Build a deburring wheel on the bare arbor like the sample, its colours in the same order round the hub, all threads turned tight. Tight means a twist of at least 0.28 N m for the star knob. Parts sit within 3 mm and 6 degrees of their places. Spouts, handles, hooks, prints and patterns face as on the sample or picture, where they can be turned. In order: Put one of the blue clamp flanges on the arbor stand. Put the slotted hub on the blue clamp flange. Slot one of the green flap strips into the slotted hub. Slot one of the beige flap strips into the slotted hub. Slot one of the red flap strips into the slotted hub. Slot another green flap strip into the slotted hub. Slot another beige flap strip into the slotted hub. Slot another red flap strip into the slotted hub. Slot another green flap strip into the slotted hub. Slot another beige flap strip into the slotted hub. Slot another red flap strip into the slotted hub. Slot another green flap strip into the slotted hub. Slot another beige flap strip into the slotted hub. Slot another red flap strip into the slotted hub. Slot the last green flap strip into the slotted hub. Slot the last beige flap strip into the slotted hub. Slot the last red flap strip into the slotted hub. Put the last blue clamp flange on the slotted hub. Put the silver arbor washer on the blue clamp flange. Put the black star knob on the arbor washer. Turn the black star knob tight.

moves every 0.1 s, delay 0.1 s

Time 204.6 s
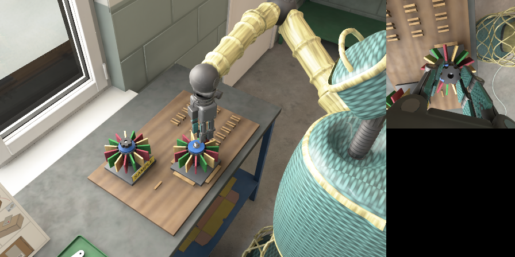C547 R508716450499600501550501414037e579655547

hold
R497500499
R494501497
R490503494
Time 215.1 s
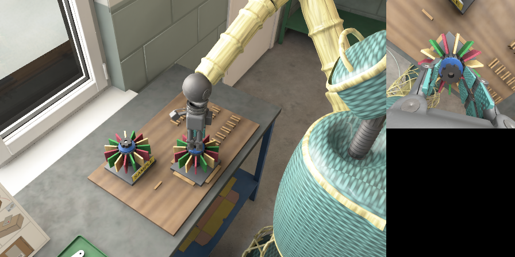C547 R503723446499600501505499600049e583609517

R500501500501444500500e493532526
R499501500501444500500
R500500499500443499500e493529520
R500499499500443499500e493529520
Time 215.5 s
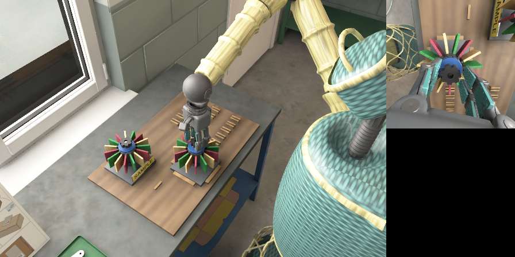C547 R503723447499600501429498570049e581622528

R500500500500444500500e494528517
R500501500500446500500e494526515
R501501499501446500500
R500500500500446500500e495523511
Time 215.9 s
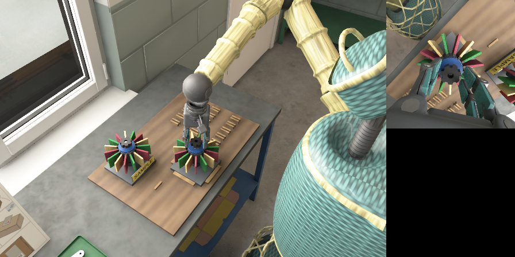C547 R503723447499600501400499496049e578634536

R500500500500446499500e494525511
R500500500500446499500e494524510
R500500499500446500500e494522508
R500500499500447500500e495521508
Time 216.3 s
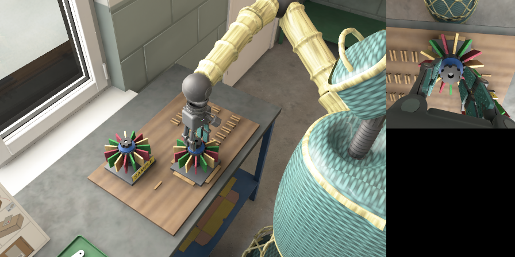C547 R503723446499600501434500425049e576644540

R500501500501447500500e494521507
R500501500501452500500
R500500500500460500480e497515505
R500499500500475500500
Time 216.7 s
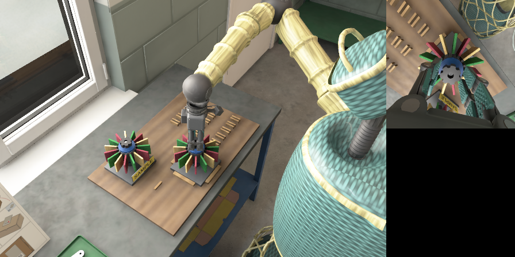C547 R503723446499600501501501400048e574652543

R500500500500490500500
hold
R500501500500501500500
R500501500500512500500
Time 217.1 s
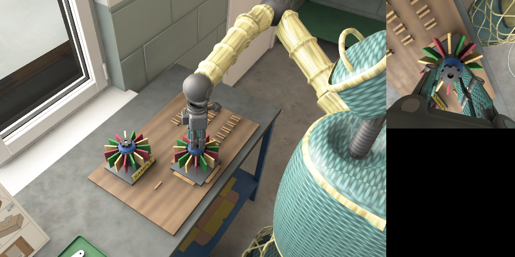C547 R503723446499600501517501401037e574655544

R500501500500527500500e502491497
R500501500500541500500
R500501500500549500500e503483494
R500501500500545500500
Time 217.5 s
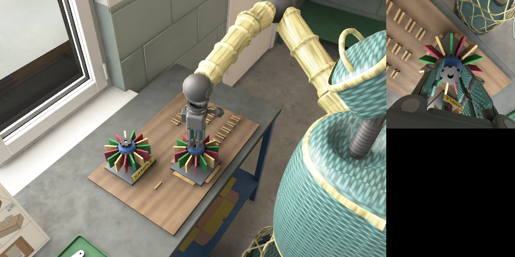C547 R503723446499600501473501404037e574651543

R500501500500531500500
R500501500500522500500e502493497
R500501500500519500500
R500501500500518500500
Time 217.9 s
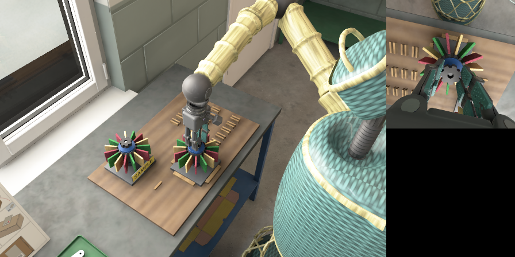C547 R503723446500600501434501425037e575645541

R500501500500518501500
R500501500500520501500e502494498
R500501500500533501500
R500501500499546501500e505482491
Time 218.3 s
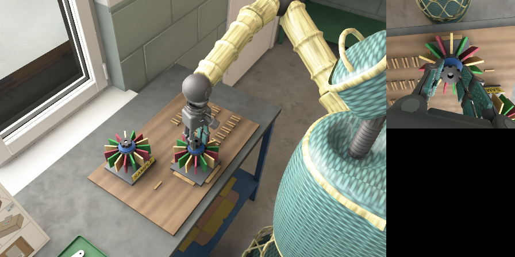C547 R503723446500600501415500448037e576642539

R500501500500553501500e506480491
R500501500500554501500
R500501500500555501500e507476487
R500501500500554501500
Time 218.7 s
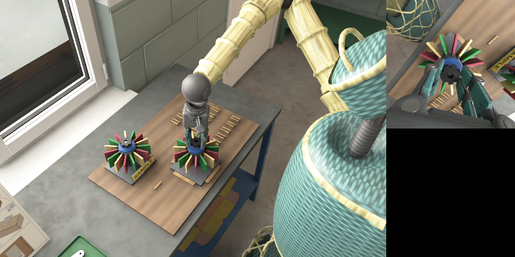C547 R503723446500600501403500523037e578633535

R500501500500547501500e506477486
R500501500501534501500
R500501500501523501500e503488492
R500501500501519501500
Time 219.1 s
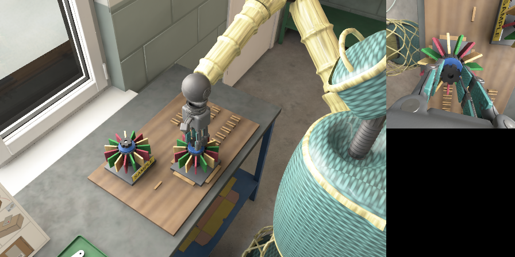C547 R503723447500600500433500574037e580624529

R500501500501518501500
R500501500501518501500e502489492
R500501500501521501500
R500501499501534501500e503481485
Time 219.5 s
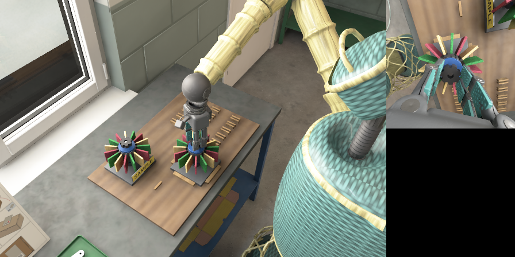C547 R503723447500600500456500590037e581620527

R500501499501548501500
R500501499501556501500e506468470
R500501499501557500500
R500501499501544500500e504474472
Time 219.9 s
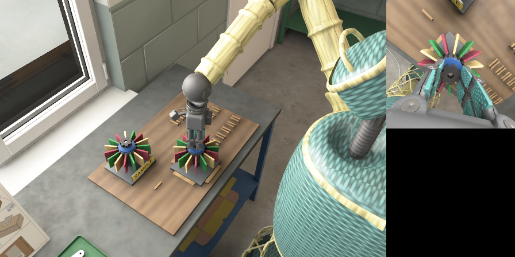C547 R503723447499600500526500597037e583611518

R500501499501529500500
R500500499500521500500
R500500499500520500500e500488485
R500500499501520500500
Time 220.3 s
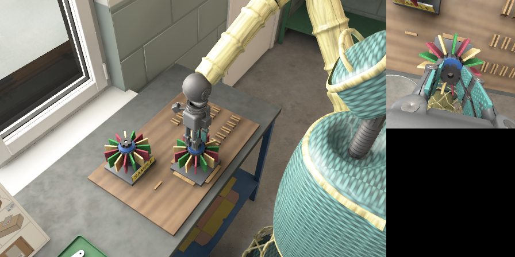C547 R503723447499600501565500576037e585602509

R500500499500522500500e501489484
R500501499500534500500
R500501498500549500500e502475460
R500501498500557500500
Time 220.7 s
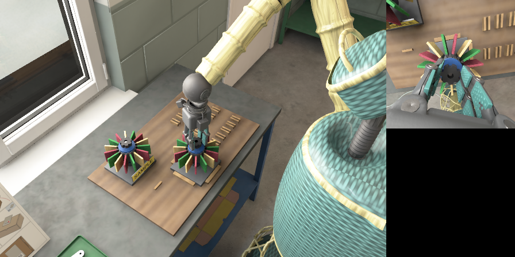C547 R503723447499600501591500541037e586596501

R500500498500557500500e502474448
R500500498500545500500
R500500498500529500500
R499500498500521500500e500492479
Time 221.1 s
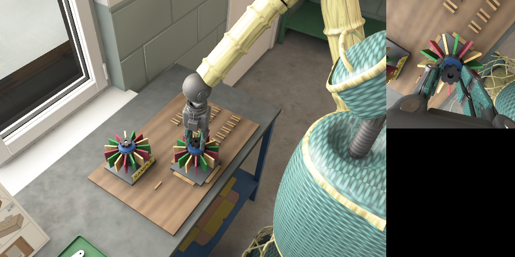C547 R503723447499600501595501469037e587586481

R499500498500520500500
R499500498500520500500
R499500498500520500500e500494481
R499500498500525500500
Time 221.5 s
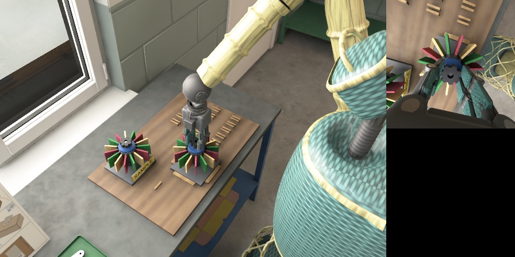C547 R503723447500600501582501442037e587583472

R499500498500530501500e499493471
R499500498500522501500
hold
hold
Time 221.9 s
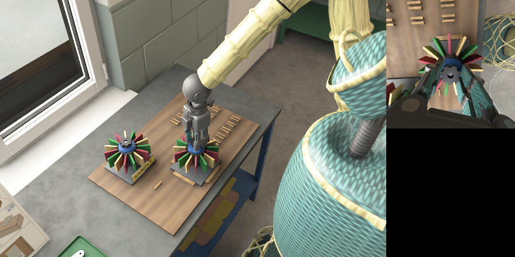C547 R503723447499600501558501418037e587580462

R500500500500500500500
hold
hold
hold
R500500499500500500511
